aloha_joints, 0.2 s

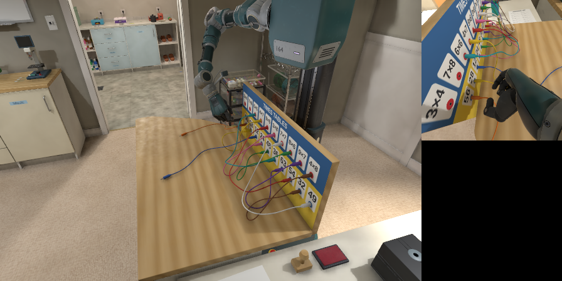R joints -30 82 -23 120 102 -47 -35, 148 -234 140, -64 11 -76, 47 83 -28, 13, tips 17 27 106, 17 67 108, 6 44 74, -10 40 66, -21 39 60. Torso joints 858. Base. Camera 771 601 689, -43 -72 -55, -85 53 -4
[-0.521, 1.437, -0.407, 2.090, 1.784, -0.818, -0.603, 0.13, 0.017, 0.027, 0.106, 0.017, 0.067, 0.108, 0.006, 0.044, 0.074, -0.010, 0.040, 0.066, -0.021, 0.039, 0.060, 0.858, 0.000, 0.000, 0.000]

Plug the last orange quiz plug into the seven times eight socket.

[-0.477, 1.463, -0.417, 2.140, 1.599, -0.812, -0.288, 0.13, 0.017, 0.027, 0.106, 0.017, 0.066, 0.107, 0.006, 0.044, 0.075, -0.010, 0.040, 0.066, -0.021, 0.039, 0.060, 0.858, 0.000, 0.000, 0.000]
